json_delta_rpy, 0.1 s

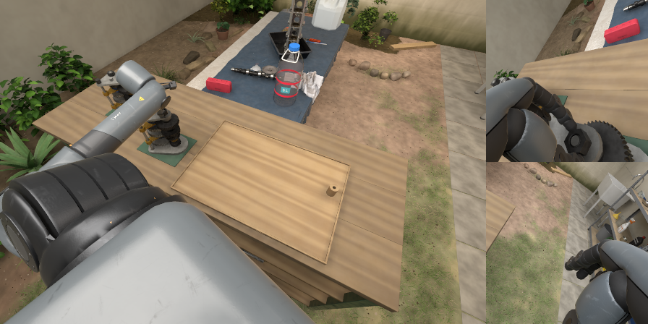R 486 -380 331, 0 0 -100, 100 0 0, 96, tips 17 -13 122, 29 106 123, 6 107 125, -18 107 121. L 341 687 208, 0 0 -100, -47 -88 -1, 14, tips 16 -25 124, 25 -67 125, 6 -43 72, -13 -40 63. Base. Head 43 54. Camera 103 50 720, 43 40 -81, 68 -73 0

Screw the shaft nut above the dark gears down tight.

{"left": {"position": {"x": -0.2, "y": -0.1, "z": 0.4}, "rotation": {"roll": 0.0, "pitch": -0.2, "yaw": 2.7}, "grip": 0.11, "thumb": {"thumb_x": -0.5, "thumb_y": 1.4, "thumb_z": -0.3}}}
